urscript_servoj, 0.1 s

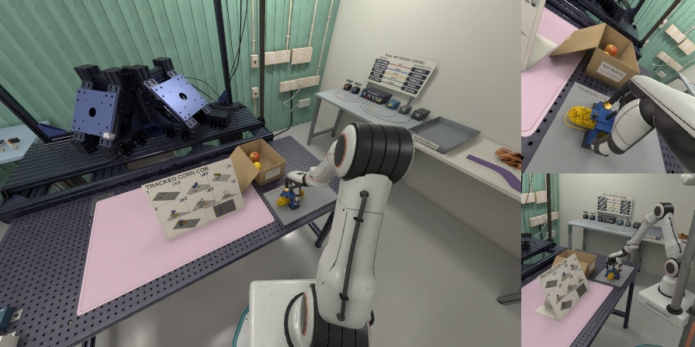R joints 13 29 118 -87 -21 76, 632 -34 79, -2 4 -100, 96 26 0, 67, tips 23 6 177, 21 126 179, 9 62 104, -14 57 92, -30 56 83. Torso joints 579. Base. Camera 23 154 848, 71 -2 -70, -3 -100 0
servoj([0.2192, 0.5010, 2.0561, -1.5221, -0.3673, 1.3310])
rq_move(129)
set_thumb([0.023, 0.006, 0.177])
set_index([0.021, 0.126, 0.179])
set_middle([0.009, 0.062, 0.104])
set_ring([-0.014, 0.057, 0.092])
set_little([-0.030, 0.056, 0.083])
set_torso([0.579])
set_base([0.000, 0.000, 0.0000])

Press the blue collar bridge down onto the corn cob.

servoj([0.2165, 0.5009, 2.0551, -1.5222, -0.3597, 1.3369])
rq_move(220)
set_thumb([0.023, 0.041, 0.175])
set_index([0.023, 0.094, 0.177])
set_middle([0.009, 0.062, 0.099])
set_ring([-0.014, 0.057, 0.088])
set_little([-0.029, 0.057, 0.079])
set_base([0.000, 0.000, -0.0002])
